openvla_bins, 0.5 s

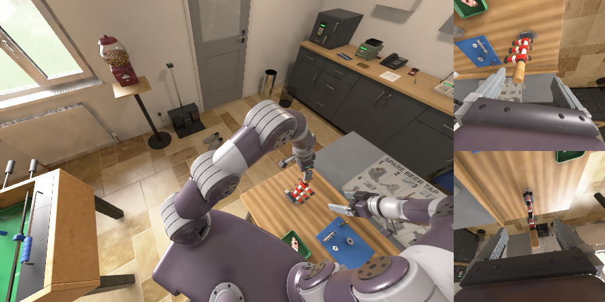R 473 209 655, -25 17 95, -87 40 -30, 94. L 345 79 725, 35 51 78, -17 -79 59, 94. Base. Camera 956, 0 -60 -80

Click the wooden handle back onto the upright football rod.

128 128 128 128 128 128 255 74 102 140 128 128 128 255 128 128 128
